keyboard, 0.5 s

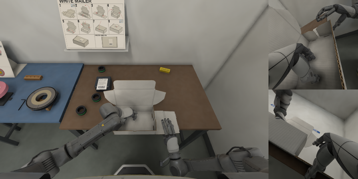R 187 744 280, -18 29 94, -5 -96 29, 104, tips 9 -10 133, 24 107 136, 7 112 136, -11 113 132. L -35 762 336, 1 100 1, -86 1 -50, 59, tips 12 -11 134, 25 -85 135, 6 -89 135, -11 -89 131. Base. Head 0 52. Camera 781, 0 78 62, 100 0 0

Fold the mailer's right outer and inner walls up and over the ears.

R> d3 r45 w1 q3 j2 x1 L> x1
